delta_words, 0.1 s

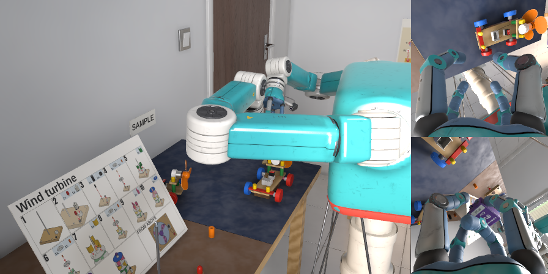R 186 461 1241, -23 70 -67, -23 -71 -66, 0, tips 0 -28 123, 19 0 126, 0 -17 85, -17 0 126. L 134 473 1108, 13 92 36, -9 -35 93, 56, tips 0 34 123, 34 0 123, 0 -35 123, -35 0 123. Base. Camera 689, 0 37 93, 100 1 0

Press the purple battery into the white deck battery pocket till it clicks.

R right 0 open 1t500501500i491500497m500500500r508500497 L right 4 up 8 away 10 tipaway 2 ccw 9 tipright 5 close 1t500500500i500500500m500500500r500500500 B500500500
